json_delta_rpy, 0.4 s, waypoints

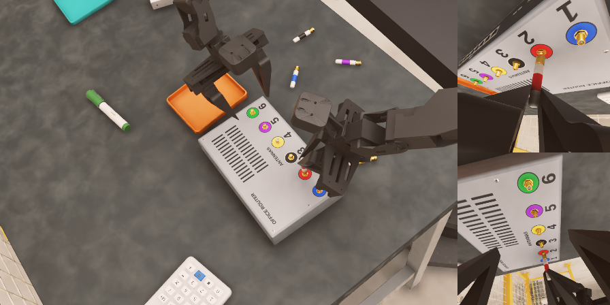R 519 -143 113, -4 53 -85, -100 -7 1, 66. L 509 -5 96, 45 -53 -72, 78 62 4, 8. Camera 708 358 916, -11 -48 -87, -83 53 -18

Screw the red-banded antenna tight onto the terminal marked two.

{"right": {"position": {"x": 0.1, "y": -0.2, "z": -0.1}, "rotation": {"roll": 0.1, "pitch": -0.1, "yaw": 0.0}}, "left": {"position": {"x": 0.7, "y": 0.6, "z": 0.0}, "rotation": {"roll": -0.8, "pitch": 0.8, "yaw": -29.4}, "grip": 0.05}}
